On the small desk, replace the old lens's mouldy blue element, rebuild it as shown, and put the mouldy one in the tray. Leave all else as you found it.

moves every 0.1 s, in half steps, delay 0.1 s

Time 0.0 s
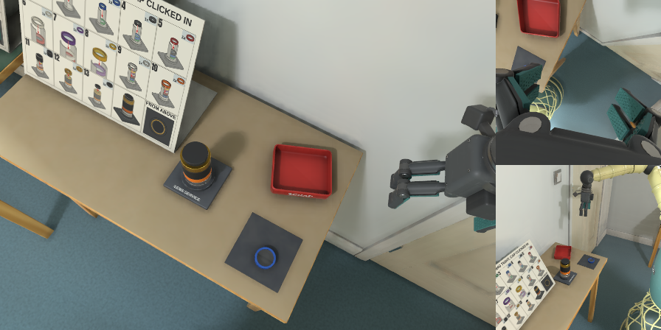C565 R576616289500600500596500474112e617548176

hold
R491500504
R477500508
R451502518498502499500
R424504526498504499487e463472550
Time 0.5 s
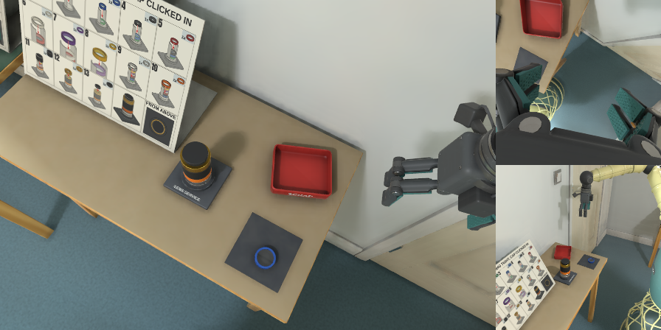C565 R571616291500600500596500473112e614546179

R399506536500506500500e453468564
R385510540500506500478e442464573
R378512543502508501500e433464577
R375512544502510501477e428468578
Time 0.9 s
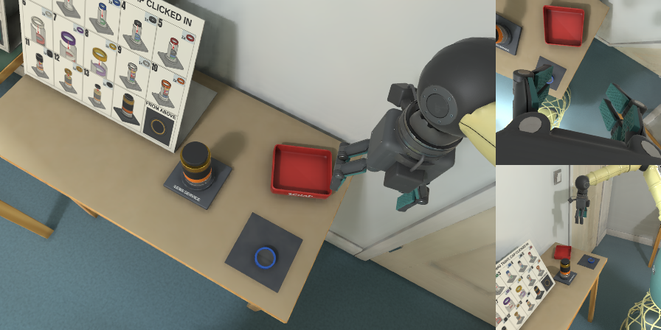C565 R551618298500600499595499469081e606540191

R375512544502510501500e426472579
R377516545502510501493e422476580
R378520543499510502500e420482577
R380520543499508502500e416488576
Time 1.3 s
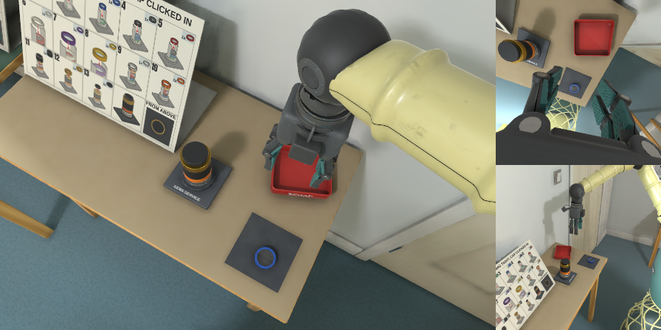C565 R524621308501600500592499462063e589533208

R380524543501508502500e415492574
R378530543502508501500e413498573
R387538539502508501500e418504570
R400544536502506501500e426512564
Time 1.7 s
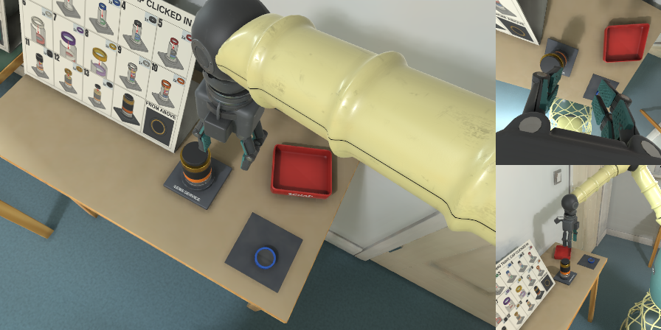C565 R498627317501600499590499456063e570531225

R428544528501504502500
R459542513501502502500
R484528506
hold
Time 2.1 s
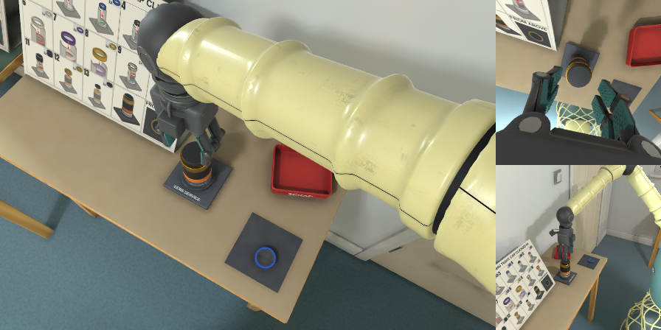C565 R485637322500600500589499454063e556534237

hold
hold
hold
R501508502500502500500
R505520505
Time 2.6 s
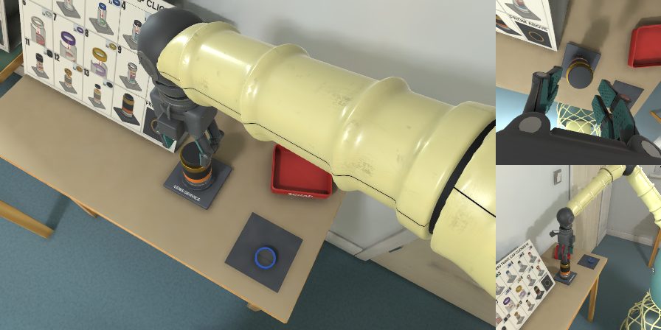C565 R485637322500600500589500454063e557534237

R505530505
R503534503e504514514
R500528500
R500522500
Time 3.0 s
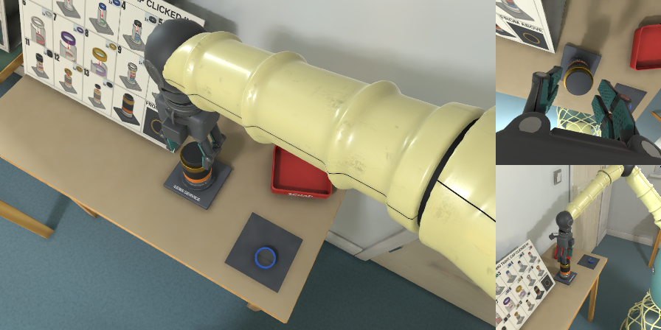C565 R486643323500600500588500453062e557537239

R501514498
R501508498
R500504500
hold
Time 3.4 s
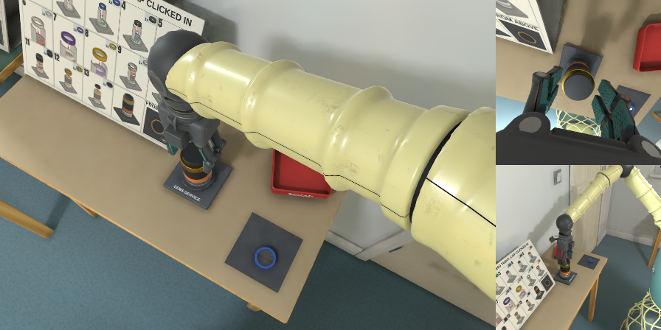C565 R486646323500600500588500453063e557538240

R498500499500500500473
hold
hold
hold
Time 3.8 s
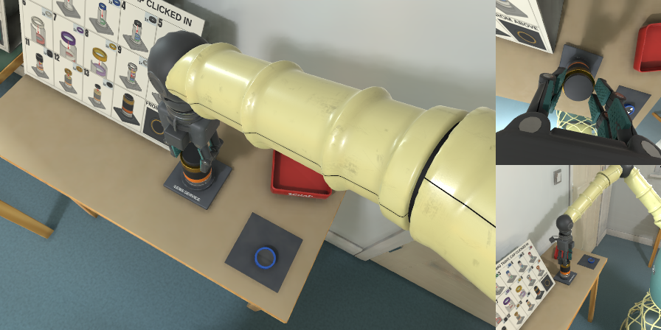C565 R486647323500600500588500453045e556538240

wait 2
R500494500
R500488500
R500482500
R500484500
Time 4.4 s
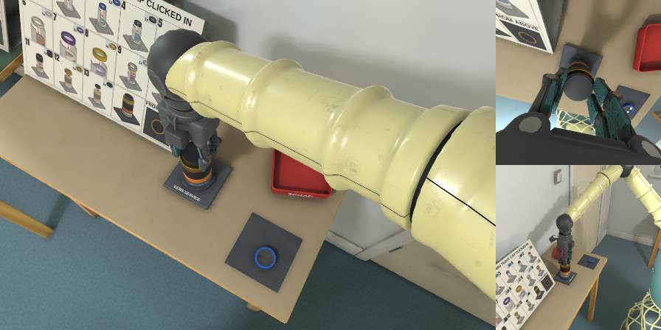C565 R486645323500600500588500453045e556537239

hold
hold
hold
R497484497
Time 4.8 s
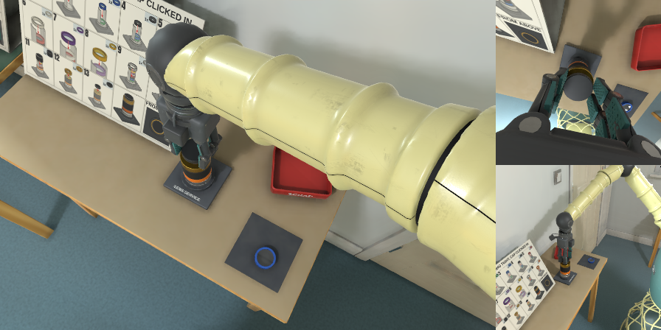C565 R486643323500600500588500453045e556536239

R492470492e501490488
R481466480e498486485
R469474470e490482485
R457494459e482480489
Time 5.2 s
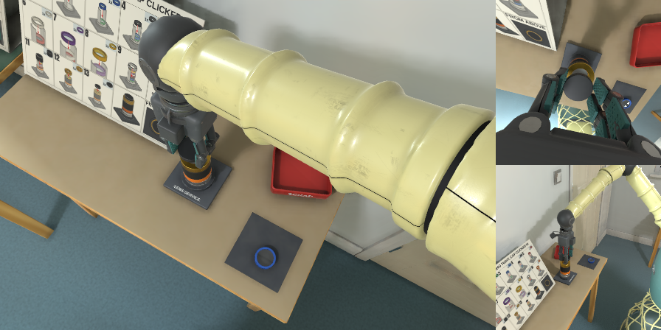C565 R484639321500600500588500453045e556534237

R451520451e476486495
R450552449e471494506
R455576452e467504520
R465594463e467516530
